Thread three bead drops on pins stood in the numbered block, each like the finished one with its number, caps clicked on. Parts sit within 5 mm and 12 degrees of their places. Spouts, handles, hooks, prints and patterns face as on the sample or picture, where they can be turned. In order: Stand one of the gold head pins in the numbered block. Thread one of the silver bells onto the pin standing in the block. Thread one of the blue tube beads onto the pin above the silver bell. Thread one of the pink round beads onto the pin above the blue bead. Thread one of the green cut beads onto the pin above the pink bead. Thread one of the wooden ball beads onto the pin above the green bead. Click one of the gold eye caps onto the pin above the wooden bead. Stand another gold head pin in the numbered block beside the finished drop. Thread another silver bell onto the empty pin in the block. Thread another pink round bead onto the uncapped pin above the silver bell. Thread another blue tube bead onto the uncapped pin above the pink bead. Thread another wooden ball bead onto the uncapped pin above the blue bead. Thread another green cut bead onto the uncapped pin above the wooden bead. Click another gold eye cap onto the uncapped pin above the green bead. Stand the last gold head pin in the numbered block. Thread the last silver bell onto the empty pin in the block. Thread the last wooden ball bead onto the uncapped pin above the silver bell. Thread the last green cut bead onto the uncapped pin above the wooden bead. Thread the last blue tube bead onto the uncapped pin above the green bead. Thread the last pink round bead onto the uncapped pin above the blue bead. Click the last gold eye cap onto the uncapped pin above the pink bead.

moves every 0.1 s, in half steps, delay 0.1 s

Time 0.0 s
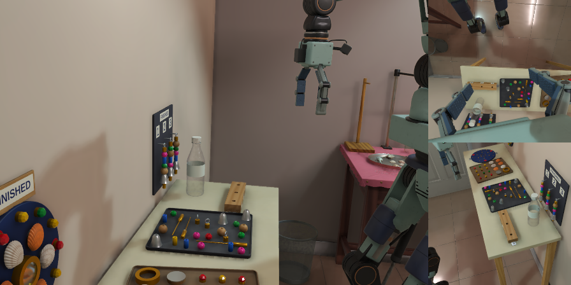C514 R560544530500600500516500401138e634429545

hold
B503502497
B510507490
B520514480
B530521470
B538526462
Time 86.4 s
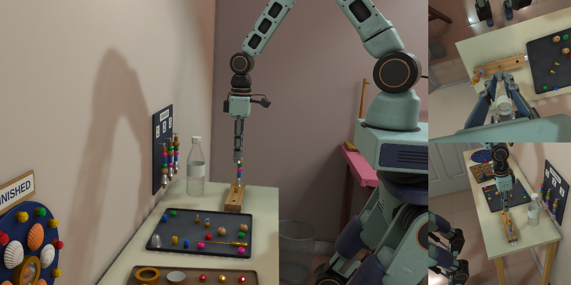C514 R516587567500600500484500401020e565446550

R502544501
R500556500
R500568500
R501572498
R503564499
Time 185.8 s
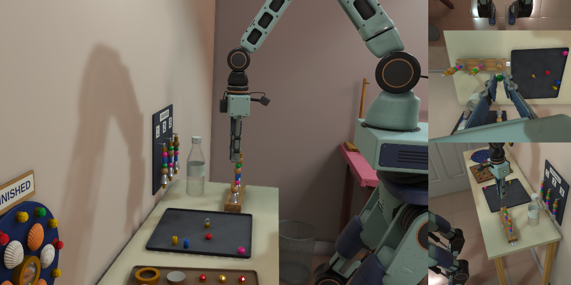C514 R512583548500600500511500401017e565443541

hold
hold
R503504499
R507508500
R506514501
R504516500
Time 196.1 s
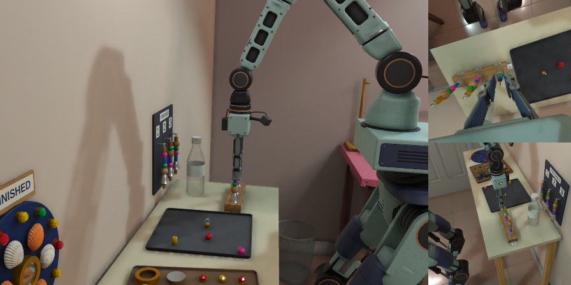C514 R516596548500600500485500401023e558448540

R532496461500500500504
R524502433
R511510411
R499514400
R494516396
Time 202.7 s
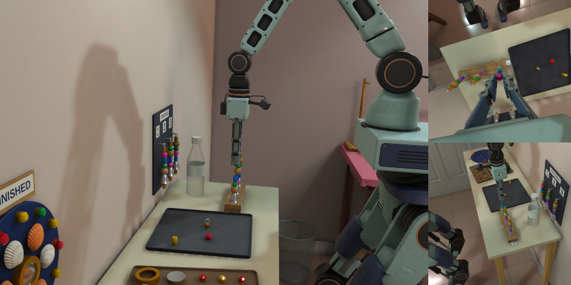C514 R513585548500600500485500401017e563443538

R500532500
R500528500
R500520500500500500512
hold
hold
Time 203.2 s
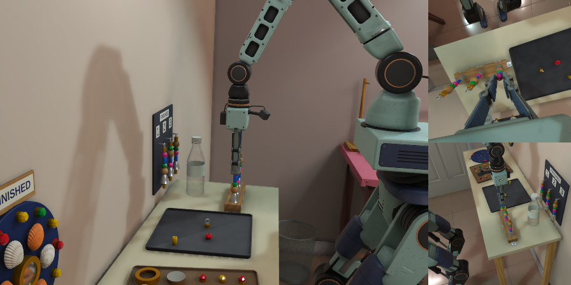C514 R513593548501600500485500401025e558448539

hold
hold
hold
R487498502
R473494502
R456492499
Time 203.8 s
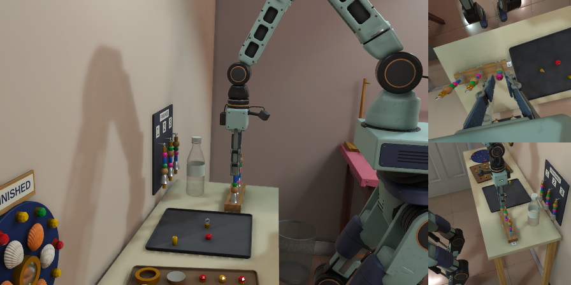C514 R512592549500600500485500401029e557448539

R446494493499498502493
R446506470500496500500
R454518445502494501500
R464528423502492501500
R476536411499490502500
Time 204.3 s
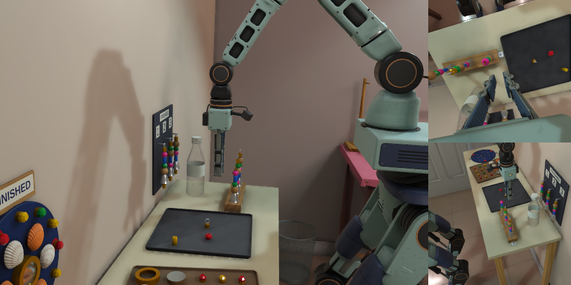C514 R499593542501600500487500401022e552453535

R483542408499490502500
R485542407500492500500
R487544413500492500500
R489544424499492502500
R493536449
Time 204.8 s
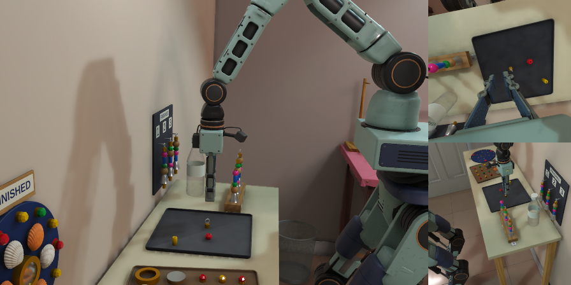C514 R494604518501600500496500400022e543461522

R498526473
R499514490
hold
hold
R499508502
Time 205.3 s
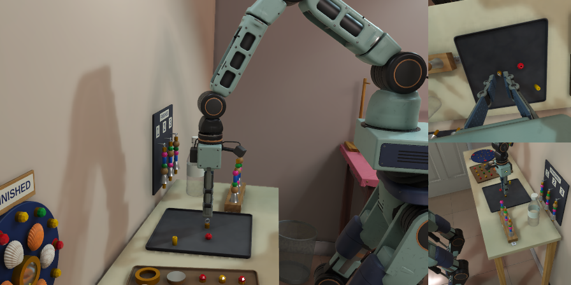C514 R493610511500600500498500400022e540466517

R499520502
R499534502
R499540502
R497534501
R499522502
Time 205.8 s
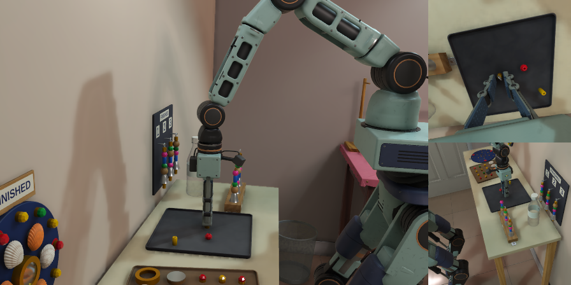C514 R493618511500600500498500400022e537470517

R500510500
hold
hold
R500498500500500500478
hold
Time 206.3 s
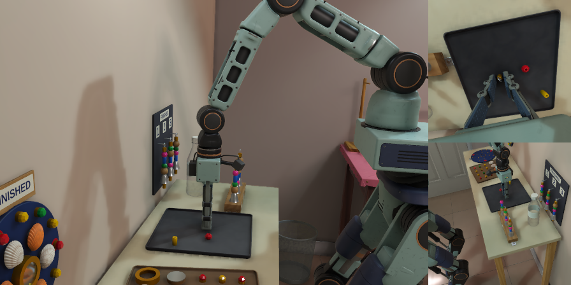C514 R492619511500600500498500400021e535473517

hold
hold
hold
hold
hold
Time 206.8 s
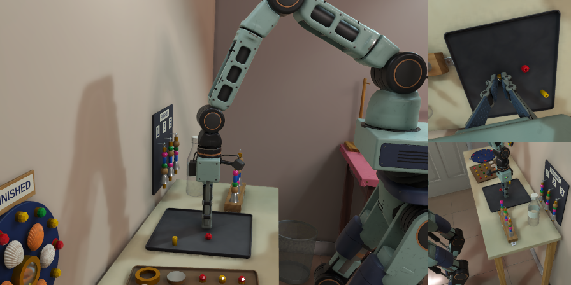C514 R492619511500600500498500400012e535472517

hold
R502486501
R504468505500498500500
R510452518500488500500
R516446533500476500500
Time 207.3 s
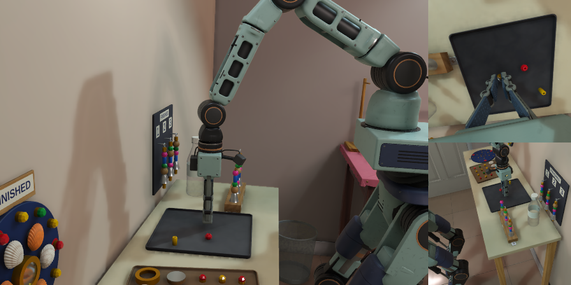C514 R493615512500600500500500400012e537470517

R520448540501468498500
R522456541501464498500
R522460541500462500500
R524462542500462500500
R526464543500462500500
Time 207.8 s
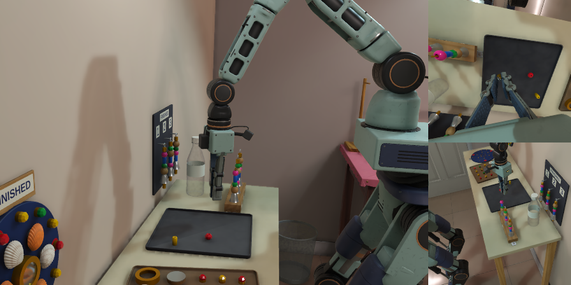C514 R500601524499600500534500406012e547456530

R525464545501460498500
R525464545501462498500
R525464545500462500500
R525466545498462499500
R525466545499462497500
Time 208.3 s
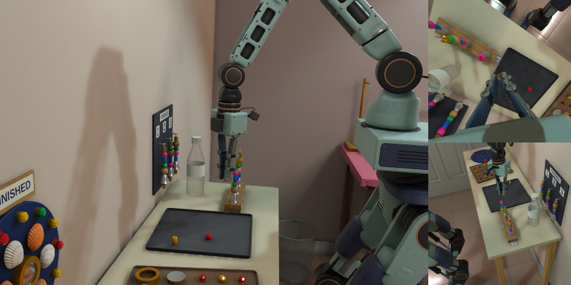C514 R506592535499600500563500422012e555450538

R523466544501464498500
R523466544500466500500
R520472537500476500500
R516478528500488500500
R508490514
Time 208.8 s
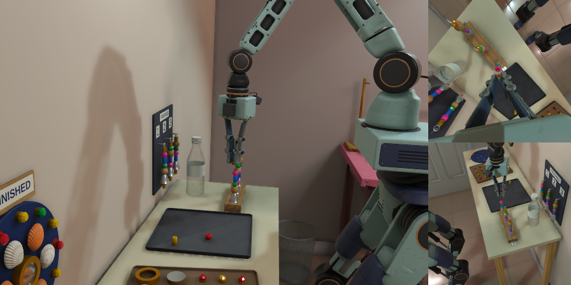C514 R512583546500600500582500443012e566444547

hold
hold
R500500500
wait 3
R501504503
R502508504
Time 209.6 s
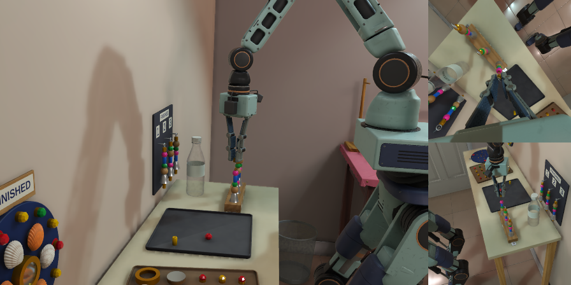C514 R513582547500600500583500444012e567444548

R502514504
R502516504500498500500
R501518503
R500520500
R500514500
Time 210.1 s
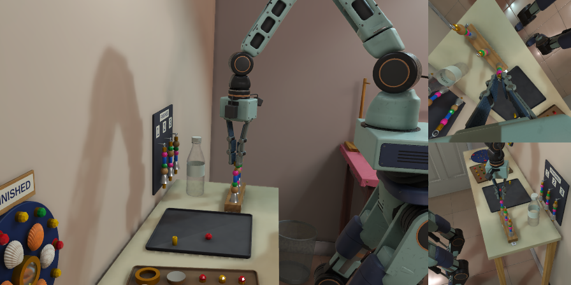C514 R513586548500600500583500445012e566445549

hold
hold
R500504500
R500510500
R500512500
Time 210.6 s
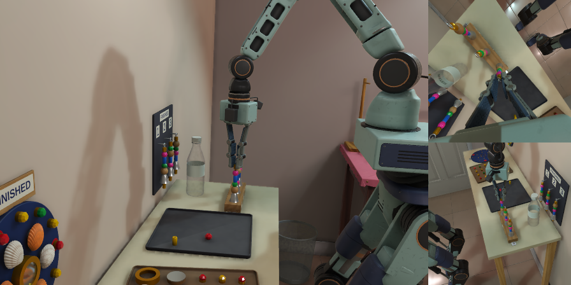C514 R513588548500600500583500445012e564447549

R500512500
R500512500
hold
hold
hold
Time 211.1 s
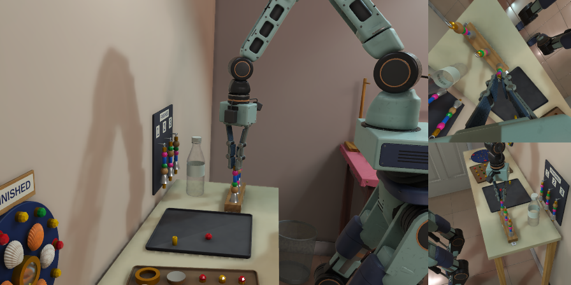C514 R513589548500600500583500445012e563447549

R503506499
R502500501500500500512
hold
R500500500
hold
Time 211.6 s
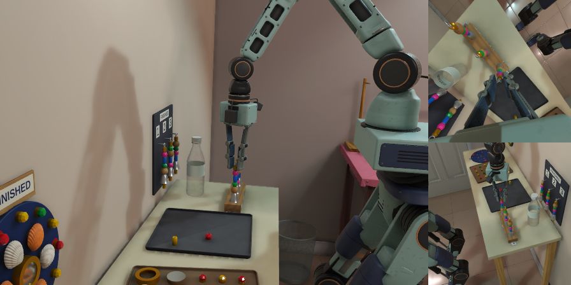C514 R513589548500600500583500445024e564447549

hold
hold
R500486500
R500472500
R500450500
R504436500500500500540
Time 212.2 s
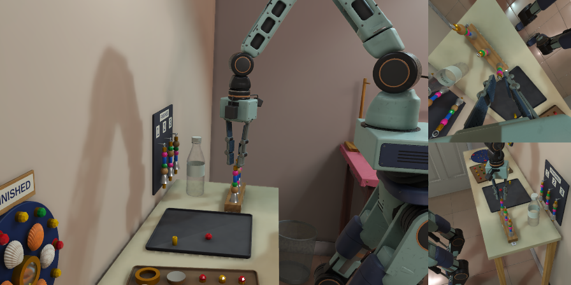C514 R513585548500600500583500444024e566445549

R520438498500500500540
R541452494500500500540
R561466492500500500539
R573478490
R561488492499500497500
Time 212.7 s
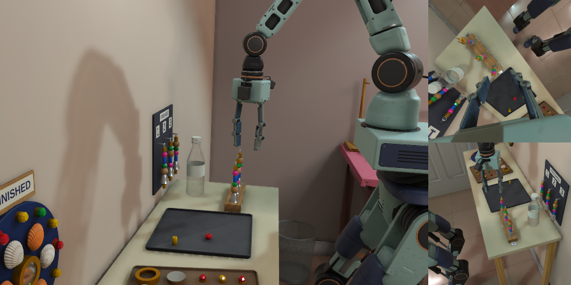C514 R523571547499600500583501445063e580436544

R536496494
R515500498
R504500500
hold
hold
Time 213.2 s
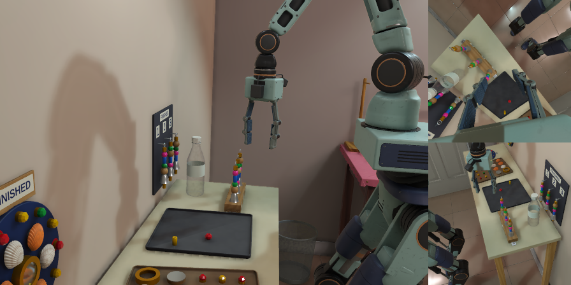C514 R530570546500600500583500444070e586432540

hold
hold
hold
hold
hold
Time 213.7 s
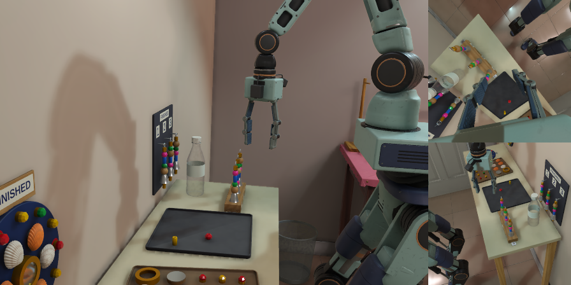C514 R530570546500600500583500444070e586432540

hold
hold
hold
hold
hold
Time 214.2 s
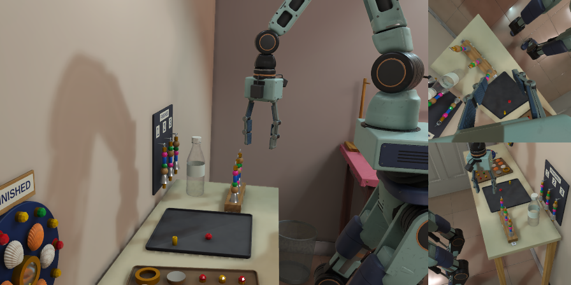C514 R530570546500600500583500444070e586432540

done
